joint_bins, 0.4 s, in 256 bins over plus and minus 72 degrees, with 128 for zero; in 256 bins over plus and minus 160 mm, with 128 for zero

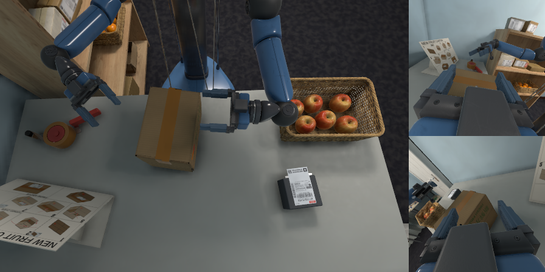R joints 30 -1 97 71 -74 -59, 541 -249 273, 72 63 -29, 54 -77 -33, 94. L joints 8 28 53 88 -103 -99, 565 68 319, -9 -100 0, -100 9 0, 94. Torso joints 824. Base. Camera 820 75 879, -30 -2 -95, 3 100 -3

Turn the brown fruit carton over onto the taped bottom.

123 150 97 151 92 91 255 128 128 128 128 128 128 255 128 128 128 128
